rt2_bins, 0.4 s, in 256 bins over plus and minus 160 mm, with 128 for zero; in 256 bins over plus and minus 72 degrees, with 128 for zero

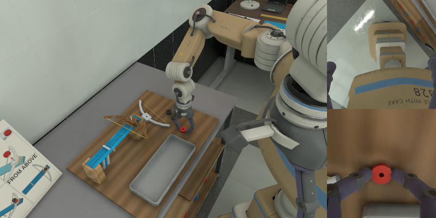R 228 -449 30, 0 0 -100, -66 75 0, 25, tips 0 -21 146, 0 21 146. L 276 68 517, 0 0 -100, 0 -100 0, 126, tips 0 75 146, 0 -74 147. Base. Camera 456 199 848, -15 -69 -71, -96 27 -5

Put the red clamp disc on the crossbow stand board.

0 128 128 129 128 128 128 188 128 123 128 128 133 129 128 128 128 128 128 128 0 128 128 128 128 128 128 128 128 128
